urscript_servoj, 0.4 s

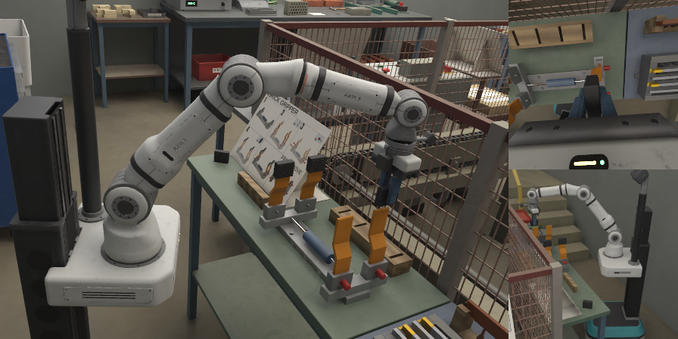R joints 6 33 67 0 80 -29, 678 -63 1096, 0 -1 -100, 40 -92 1, 21. Torso joints 461. Base. Camera 236 -1028 1657, 10 88 -46, 99 -7 9
servoj([0.1001, 0.5744, 1.1700, -0.0058, 1.3951, -0.5057])
rq_move(205)
set_torso([0.461])
set_base([0.000, 0.000, 0.0000])

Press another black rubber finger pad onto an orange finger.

servoj([0.0997, 0.5700, 1.1845, -0.0062, 1.3842, -0.5057])
rq_move(255)
